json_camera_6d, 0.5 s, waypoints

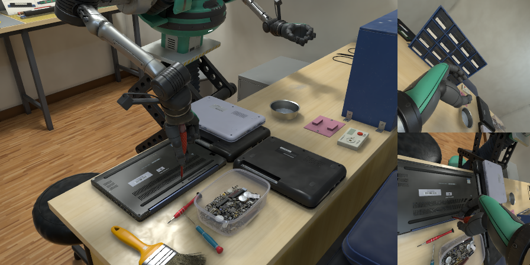R -40 62 856, 18 95 24, -4 -24 97, 9, tips 16 33 124, 23 58 125, 6 56 125, -10 44 56, -22 42 50. L 373 -357 1317, -19 52 -83, -98 -5 20, 42, tips 15 -18 124, 23 -75 126, 6 -75 125, -10 -40 66, -21 -39 60. Base. Camera 584, -2 -86 -51
{"right": {"position": [-0.040, 0.062, 0.856], "rotation": [-0.984, 0.181, 0.002, -0.042, -0.241, 0.970], "gripper": 0.009, "thumb": [0.016, 0.033, 0.124], "index": [0.023, 0.058, 0.125], "middle": [0.006, 0.056, 0.125], "ring": [-0.010, 0.044, 0.056], "little": [-0.022, 0.042, 0.050]}, "left": {"position": [0.373, -0.357, 1.317], "rotation": [-0.058, -0.850, -0.524, -0.979, -0.054, 0.195], "gripper": 0.042, "thumb": [0.015, -0.018, 0.124], "index": [0.023, -0.075, 0.126], "middle": [0.006, -0.075, 0.125], "ring": [-0.010, -0.040, 0.066], "little": [-0.021, -0.039, 0.060]}, "base": [0.000, 0.000, 0.000]}

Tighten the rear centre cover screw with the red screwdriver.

{"right": {"position": [-0.045, 0.063, 0.855], "rotation": [-0.377, 0.584, -0.719, -0.858, 0.072, 0.508], "gripper": 0.001, "thumb": [0.016, 0.048, 0.120], "index": [0.021, 0.049, 0.121], "middle": [0.006, 0.051, 0.123], "ring": [-0.010, 0.044, 0.056], "little": [-0.021, 0.042, 0.050]}, "left": {"position": [0.374, -0.357, 1.317], "rotation": [-0.058, -0.850, -0.524, -0.979, -0.054, 0.195], "gripper": 0.042, "thumb": [0.015, -0.018, 0.125], "index": [0.023, -0.075, 0.126], "middle": [0.006, -0.075, 0.125], "ring": [-0.010, -0.041, 0.066], "little": [-0.021, -0.039, 0.060]}, "base": [0.000, 0.000, 0.000]}
